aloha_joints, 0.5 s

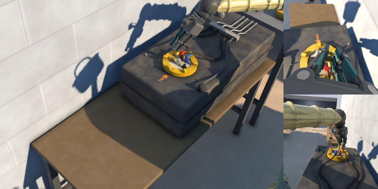R joints 140 70 47 107 113 56 -12, 749 -395 324, 43 38 -82, 65 -76 -1, 19. Torso joints 516. Base. Camera 503 867 1349, 20 -65 -73, -94 -35 5
[2.444, 1.215, 0.813, 1.870, 1.976, 0.971, -0.203, 0.17, 0.516, 0.000, 0.000, 0.000]

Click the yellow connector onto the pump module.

[2.396, 1.193, 0.800, 1.862, 1.963, 0.910, -0.206, 0.00, 0.516, 0.000, 0.000, 0.000]
